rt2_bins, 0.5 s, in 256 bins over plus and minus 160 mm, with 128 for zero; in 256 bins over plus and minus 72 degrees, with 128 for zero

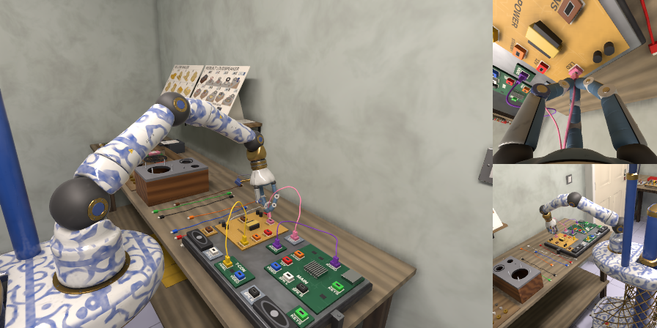R 635 36 104, 4 -34 -94, 98 21 -3, 1, tips 0 -9 147, 8 5 147, -6 4 146. Base. Camera 17 -637 588, 57 75 -33, 80 -60 2

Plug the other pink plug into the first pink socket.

0 130 128 127 128 128 128 255 128 128 128 128 128 128 128 128 128 128 128 128
